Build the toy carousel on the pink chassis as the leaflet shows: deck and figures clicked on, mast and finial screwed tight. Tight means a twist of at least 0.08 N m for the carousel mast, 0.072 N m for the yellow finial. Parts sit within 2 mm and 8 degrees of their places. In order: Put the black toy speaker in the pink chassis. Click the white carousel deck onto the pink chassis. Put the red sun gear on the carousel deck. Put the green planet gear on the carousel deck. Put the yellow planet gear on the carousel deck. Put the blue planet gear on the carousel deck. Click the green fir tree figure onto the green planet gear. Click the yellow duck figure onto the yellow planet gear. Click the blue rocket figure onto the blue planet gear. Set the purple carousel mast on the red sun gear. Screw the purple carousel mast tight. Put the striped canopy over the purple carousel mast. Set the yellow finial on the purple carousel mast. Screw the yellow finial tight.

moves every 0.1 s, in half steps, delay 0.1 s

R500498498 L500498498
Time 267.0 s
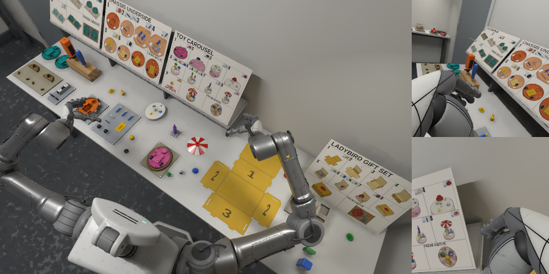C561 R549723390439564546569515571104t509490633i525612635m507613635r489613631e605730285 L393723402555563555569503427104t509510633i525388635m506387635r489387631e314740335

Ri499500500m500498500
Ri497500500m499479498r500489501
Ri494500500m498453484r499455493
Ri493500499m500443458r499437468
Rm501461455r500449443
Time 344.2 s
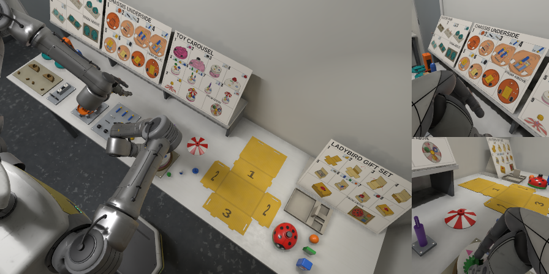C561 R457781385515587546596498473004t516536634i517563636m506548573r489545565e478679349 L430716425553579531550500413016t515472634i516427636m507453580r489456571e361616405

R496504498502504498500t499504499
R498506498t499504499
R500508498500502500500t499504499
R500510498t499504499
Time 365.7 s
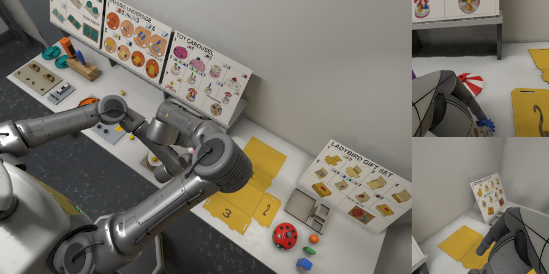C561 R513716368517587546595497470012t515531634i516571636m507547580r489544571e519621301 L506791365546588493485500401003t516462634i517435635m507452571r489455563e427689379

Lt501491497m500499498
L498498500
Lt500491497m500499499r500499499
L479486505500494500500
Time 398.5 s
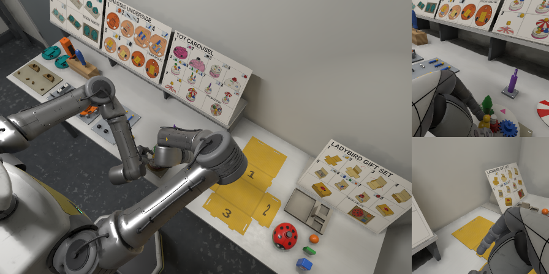C561 R512740369511581558599497485015t515529634i516573636m507547580r489544571e520635310 L454778374558578522536499407004t516464634i517435635m507452569r489454561e414684395

L498506500t502486496
L498508500t502486496
L498508502
L498508502
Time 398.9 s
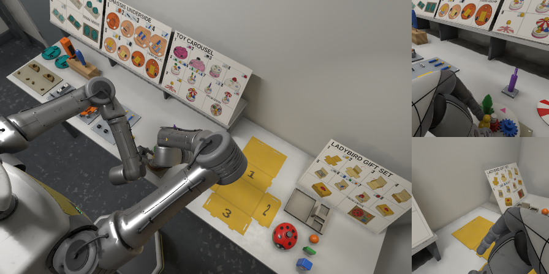C561 R512740369511581558599497485015t515529634i516573636m507547580r489544571e520636310 L454779374558578522536499407004t516464634i517435635m507451568r489453561e414685395

hold
hold
hold
L498502502t501491497i501508497
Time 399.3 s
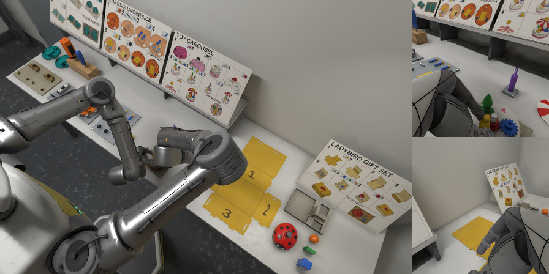C561 R512740369511581558599497485015t515529634i516573636m507547580r489544571e520636310 L454779374558578522536499407005t516464634i517435635m507451568r489453561e414685395

L498500502t500498500i500502500
L500500502t500501500i500499500
hold
L498500500i500499500
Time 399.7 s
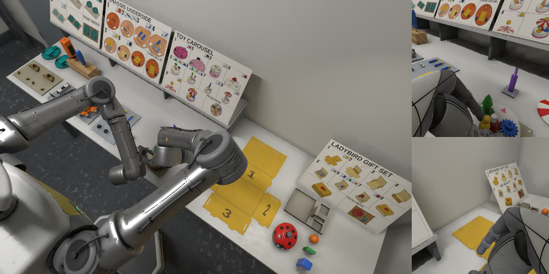C561 R512740369511581558599497485015t515529634i516573636m507547580r489544571e520636310 L454779374558578522536499407008t516466634i517434635m507451568r489453561e414684395

Lt500500499i500498500
L492494497t500503500i500496500
L489486495t499506500i499494500m500502503r500502504
L481476492m500501504r500503507
L475468489t500502500m500501508r500503507
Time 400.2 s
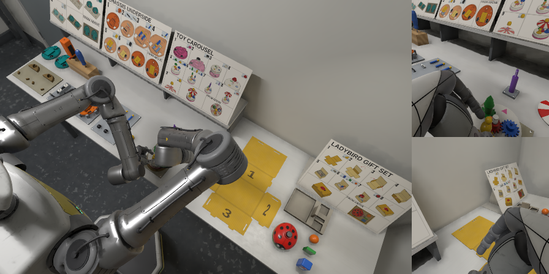C561 R512740369511581558599497485015t515529634i516573636m507547580r489544571e520635310 L452777373558579522536499407015t515471634i516428635m507453570r489456565e414683395

L471460488m500500505r500501506e506464501
L471458486e517452492
L479472489m500500502e515464492
Lm500500502r500500501
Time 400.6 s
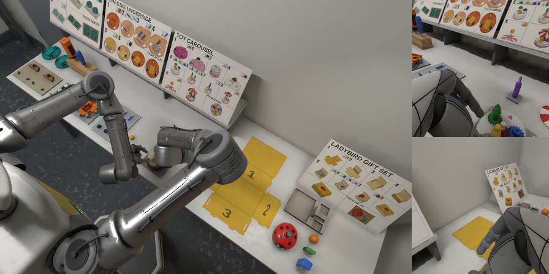C561 R512740369511581558599497485015t515529634i516573636m507547580r489544571e520636310 L447769371558578522536499407015t515471634i516427635m507453575r489457570e416676394

Lm500500502
Lm499500502
Lm499500502
Lm500500502
Lm500500502
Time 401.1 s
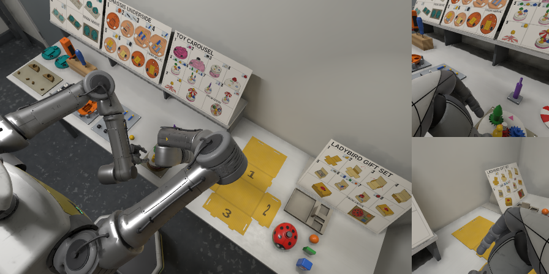C561 R512740369511581558599497485015t515529634i516573636m507547580r489544571e520636310 L447769371558578522536499407015t515471634i516427635m507453579r489457571e416676394

L496500498
hold
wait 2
Rt500501500i500497500 L488468531500498500500
Rt500506499i501493498m500500499r500500499 L480440562500496500500
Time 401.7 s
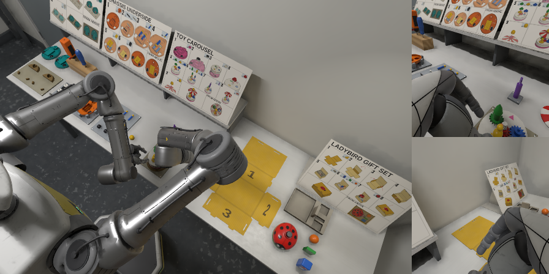C561 R512740369511581558599497485015t515529634i516573636m507547580r489544571e520636310 L447769371558579522536499407015t515471634i516427635m507453580r489457571e415674396

Rt500501500i500498500m500501500r500499500 L480426578500494500500
R492502497i500501500r500500501 L484426579500494500500
R475528487500504500500m500500501r500500501e490526531 L488426581500494500500
R455558474500508502500 L490428581500494500500
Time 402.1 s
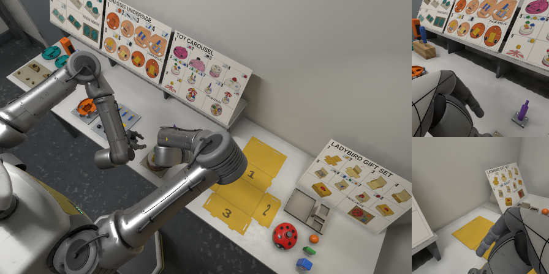C561 R512741369511581558599497484012t515531634i517570635m507547580r489543571e520637312 L443754387557579524540499408015t515471634i516427635m507453580r489457571e402654405

R443574471500510502500 L488428581500494500500
R443578469500510500500 L480428576500494500500
R443576469500510500500 L471424571502494500500
R442576467500510502500 L462422566502494500500
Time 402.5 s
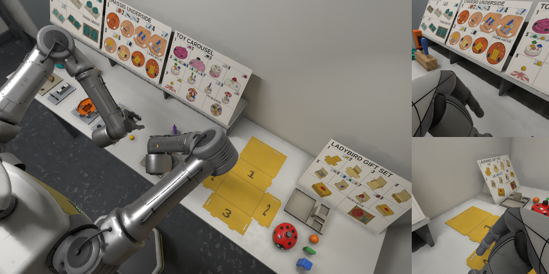C561 R503755363514581557598498478013t515530634i517571635m507547580r489543572e517650321 L441742402556579526543499410015t515471634i516427635m507453580r489457571e389642409

R444576467500508502500 L458420561500494500500e405424500
R446574467502508502500 L458422561500494500500
R449572472502510500500 L464422564500494502500
R455570476500508500500 L472428565502494500500
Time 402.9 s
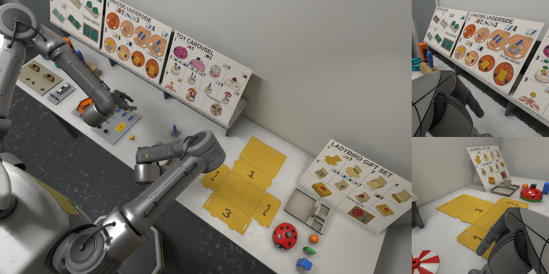C561 R490772356517581556596500471013t515530634i517571635m507547580r489543572e509674331 L432724418555579529547499412015t515471634i516427635m507453580r489457571e364623409

R471560488 L485454542502496500500
R490548499500502502500e483540506
R500526500 L502496498
R502510498
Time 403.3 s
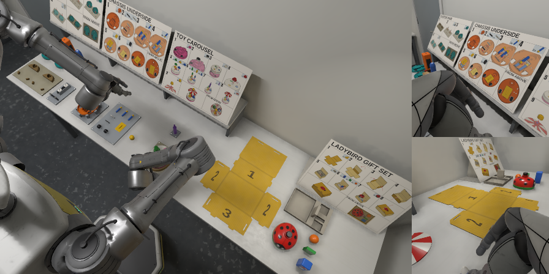C561 R485784355519581555595500468013t515530634i517571635m507547580r489543572e505684333 L429716425554579530549500413015t515471634i516427635m507453580r489457571e357620408

hold
hold
hold
hold
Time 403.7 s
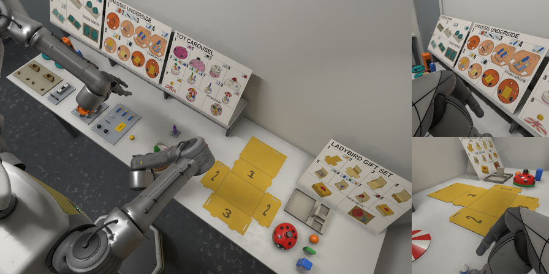C561 R485785355519581555595500468013t515530634i517571635m507547580r489543572e505684333 L429716425554579530549500413015t515471634i516427635m507453580r489457571e357620408

R500498498
L502498496
L502498496
hold
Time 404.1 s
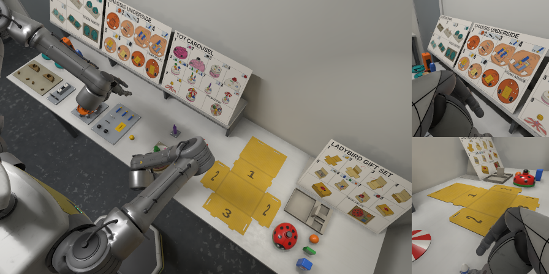C561 R485785355519581555595500468013t515530634i517571635m507547580r489543572e505684333 L430716425554579530549500413015t515471634i516427635m507453580r489457571e357620408

hold
R503508504
R507520511
R508526515
R510526517
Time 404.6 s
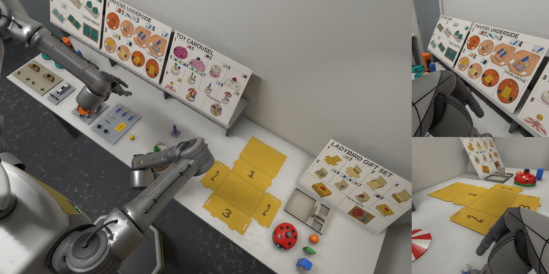C561 R486788357519581555595500468013t515530634i517571635m507547580r489543572e505686333 L430716425554579530549500413015t515471634i516427635m507453580r489457571e358620408

R508520517
R506516513
R503508506
hold
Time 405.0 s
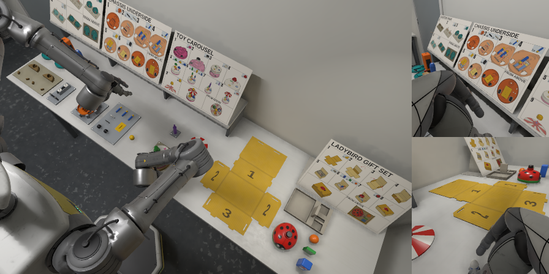C561 R488792360519581555595500468013t515530634i517571635m507547580r489543572e504688333 L430716425554579530549500413015t515471634i516427635m507453580r489457571e358620408

hold
Rt500502500i499499500
Rt501505500i500496500
hold
Rt501504500i501495500
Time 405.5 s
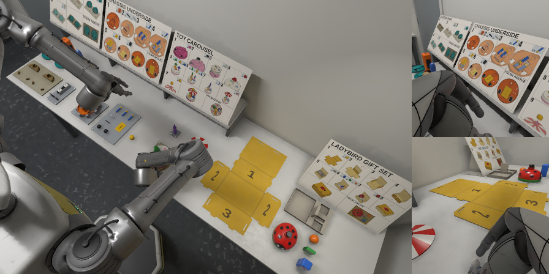C561 R488792360519581555595500468007t516534634i517568635m507547580r489543572e504688332 L430716425554579530549500413015t515471634i516427635m507453580r489457571e358620408

Rt500503500i500496500
Rt500503500i500496500
Rt500503500i500496500
Rt501504500i501495500
